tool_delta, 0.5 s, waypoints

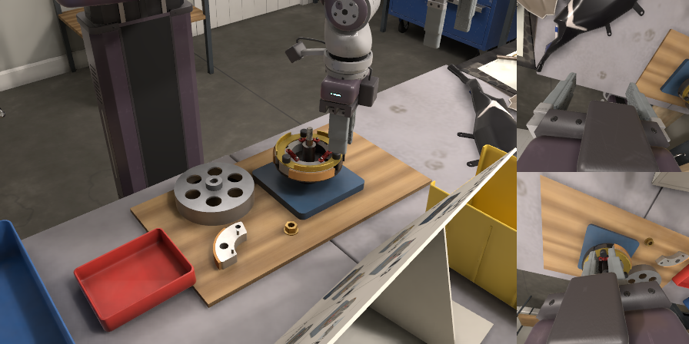R 124 485 723, 0 100 0, -41 0 -91, 21. L 346 404 961, 1 100 0, -73 1 -68, 94. Base. Camera 596, -1 60 80, 100 2 0

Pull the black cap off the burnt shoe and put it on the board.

R500500521 L500500500 B500500500
